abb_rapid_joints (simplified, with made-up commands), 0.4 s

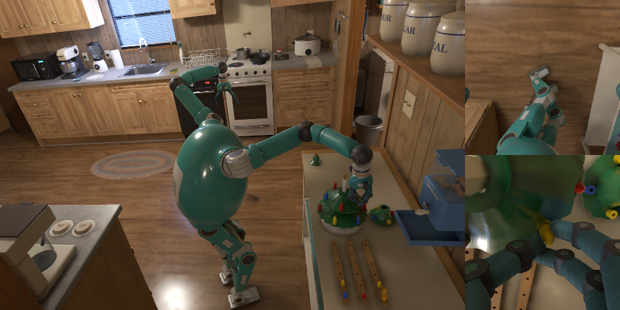R joints 121 19 102 92 85 95 105, 454 -513 157, 10 3 -99, 98 -18 10, 0, tips 0 -6 143, 12 14 147, -12 -2 143. L joints 76 146 -54 111 -52 93 -32, 236 526 269, 0 0 -100, 89 -46 0, 126, tips 0 75 145, 12 -74 147, -12 -74 147. Torso joints 435. Base. Camera -233 -1244 1000, 21 82 -53, 94 -32 -12
T_ROB_R: MoveAbsJ [120.6,19.5,101.8,92.0,84.8,95.0,104.5], v10, fine, tool0;
T_ROB_R: g_MoveTo 0.0;
T_ROB_R: Set_thumb [0.0,-5.6,143.3];
T_ROB_R: Set_index [11.5,14.2,147.0];
T_ROB_R: Set_middle [-11.5,-1.5,142.8];
T_ROB_L: MoveAbsJ [75.9,145.6,-54.4,111.1,-52.4,92.9,-32.0], v10, fine, tool0;
T_ROB_L: g_MoveTo 126.1;
T_ROB_L: Set_thumb [0.0,75.1,145.4];
T_ROB_L: Set_index [11.5,-74.0,146.6];
T_ROB_L: Set_middle [-11.5,-74.0,146.6];
Set_torso [435.4];
Set_base [0.0,0.0,0.0];

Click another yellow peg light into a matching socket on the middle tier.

T_ROB_R: MoveAbsJ [120.9,19.4,101.5,91.5,84.2,95.5,103.8], v10, fine, tool0;
T_ROB_R: Set_thumb [0.0,15.5,131.0];
T_ROB_R: Set_index [11.5,-10.7,136.2];
T_ROB_R: Set_middle [-11.5,-10.9,137.5];
T_ROB_L: MoveAbsJ [76.0,145.7,-54.2,111.0,-52.3,93.1,-32.0], v10, fine, tool0;
